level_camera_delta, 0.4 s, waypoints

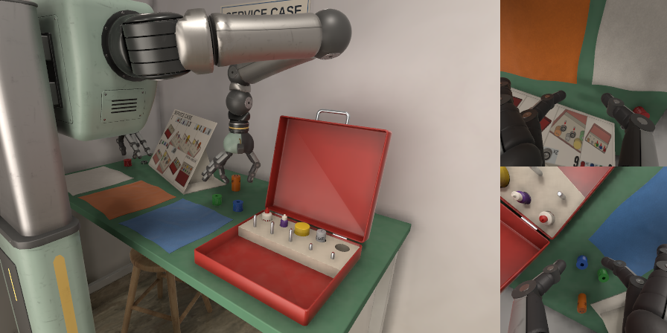R -28 336 903, 0 100 -1, -99 0 -17, 55, tips 0 -37 145, 23 103 129, 0 35 147, -23 103 129. L -485 357 1221, 0 100 0, -81 0 58, 55, tips 0 37 145, 23 -102 129, 0 -35 146, -23 -102 129. Base. Camera 481, 1 31 95, 100 -2 0

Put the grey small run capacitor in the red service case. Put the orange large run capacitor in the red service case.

R491513648501469500501t500500500i500500500m500500500r500500500 L404524629500494501501t500500500i500500500m500500500r500501501 B500500500
